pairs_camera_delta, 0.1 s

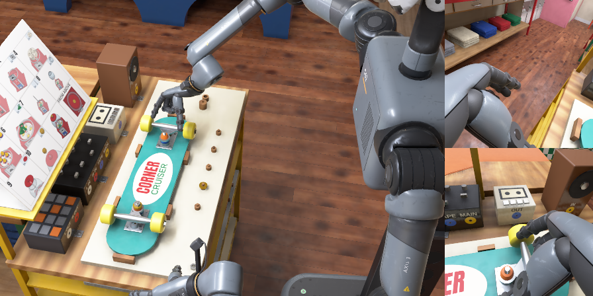R -170 -87 1707, -23 91 34, -73 -39 56, 66, tips 17 -9 123, 29 102 125, 6 44 75, -13 40 67. L -153 320 1282, -36 2 93, 80 -51 32, 96, tips 17 13 122, 29 -106 123, 6 -107 125, -18 -107 121. Camera 1313, 1 -69 -72

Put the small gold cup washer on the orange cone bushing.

R: position x=+19 y=+26 z=-16 rotation rx=+4.0 ry=+1.1 rz=-1.7 grip=-17 thumb thumb_x=+0 thumb_y=+12 thumb_z=+0 index index_x=-1 index_y=-14 index_z=-1 middle middle_x=+0 middle_y=+0 middle_z=+0 ring ring_x=+0 ring_y=+0 ring_z=+0 | L: position x=+0 y=+0 z=+0
